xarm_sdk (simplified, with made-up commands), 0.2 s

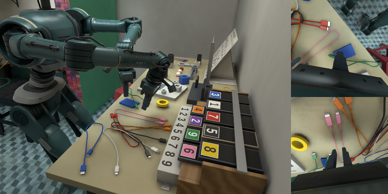R 496 -129 64, -27 5 -96, -20 -98 1, 19. L 389 -50 71, 0 1 -100, -43 90 1, 0. Base. Camera 637 -912 503, -16 88 -45, 98 18 1
right.set_servo_cartesian([496.4, -129.0, 63.8, 179.6, 16.0, -11.4])
right.set_gripper_position(143)
left.set_servo_cartesian([388.9, -49.9, 70.6, 179.7, 0.1, -154.3])
left.set_gripper_position(0)
base.move(0.0, 0.0, 0.0)

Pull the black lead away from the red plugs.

right.set_servo_cartesian([499.3, -120.6, 62.6, 179.8, 18.2, -11.3])
left.set_servo_cartesian([389.5, -58.9, 69.6, 180.0, 0.1, -154.3])
